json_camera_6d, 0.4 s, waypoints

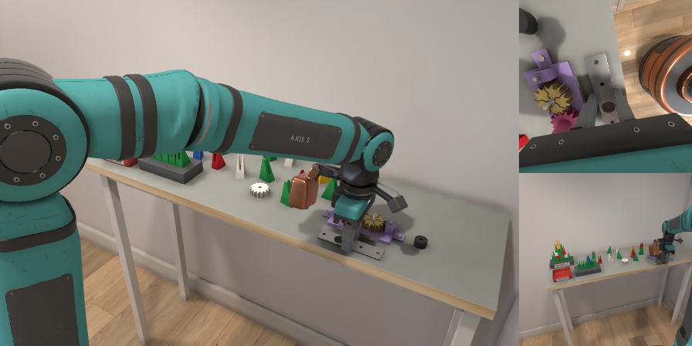R 189 140 874, 1 86 52, -52 44 -73, 31. Camera 587, -1 -86 -52
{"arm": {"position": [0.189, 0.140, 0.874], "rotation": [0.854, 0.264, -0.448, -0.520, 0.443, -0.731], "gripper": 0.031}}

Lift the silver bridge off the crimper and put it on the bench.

{"arm": {"position": [0.190, 0.140, 0.875], "rotation": [0.854, 0.264, -0.448, -0.520, 0.443, -0.731], "gripper": 0.044}}
